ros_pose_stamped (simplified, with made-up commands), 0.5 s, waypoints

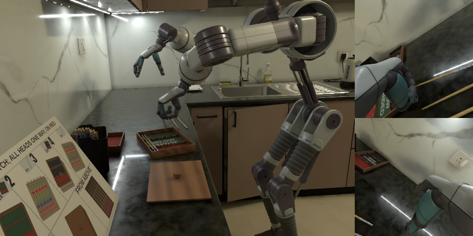R 677 -332 1067, 0 0 -100, 100 0 0, 119, tips 21 -14 152, 30 130 154, 6 130 154. L 621 -49 867, 1 5 -100, -100 -9 -2, 0, tips 24 -49 133, 28 -66 135, 9 -55 81. Base. Camera 814 1361 1284, -16 -95 -28, -98 18 -4
right_pose: {position: {x: 0.6765, y: -0.3317, z: 1.0667}, orientation: {x: 0.707, y: 0.707, z: -0.001, w: 0.001}}
right_gripper: {position: 0.1190}
right_thumb: {thumb_x: 0.0213, thumb_y: -0.0136, thumb_z: 0.1519}
right_index: {index_x: 0.0299, index_y: 0.1296, index_z: 0.1536}
right_middle: {middle_x: 0.0057, middle_y: 0.1303, middle_z: 0.1545}
left_pose: {position: {x: 0.6211, y: -0.0487, z: 0.8674}, orientation: {x: -0.737, y: 0.675, z: 0.012, w: 0.023}}
left_gripper: {position: 0.0000}
left_thumb: {thumb_x: 0.0239, thumb_y: -0.0494, thumb_z: 0.1328}
left_index: {index_x: 0.0276, index_y: -0.0664, index_z: 0.1353}
left_middle: {middle_x: 0.0087, middle_y: -0.0547, middle_z: 0.0811}
base: {forward: 0.0000, left: 0.0000, turn_left: 0.000}

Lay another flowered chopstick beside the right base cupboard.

right_pose: {position: {x: 0.6763, y: -0.3316, z: 1.0665}, orientation: {x: 0.707, y: 0.707, z: -0.001, w: 0.001}}
right_index: {index_x: 0.0300, index_y: 0.1295, index_z: 0.1536}
right_middle: {middle_x: 0.0057, middle_y: 0.1302, middle_z: 0.1545}
left_pose: {position: {x: 0.6155, y: -0.0605, z: 0.8153}, orientation: {x: -0.739, y: 0.673, z: 0.011, w: 0.011}}
left_gripper: {position: 0.0003}
left_thumb: {thumb_x: 0.0249, thumb_y: -0.0524, thumb_z: 0.1318}
left_index: {index_x: 0.0278, index_y: -0.0640, index_z: 0.1341}
left_middle: {middle_x: 0.0087, middle_y: -0.0541, middle_z: 0.0817}
base: {forward: -0.0001, left: 0.0001, turn_left: 0.000}
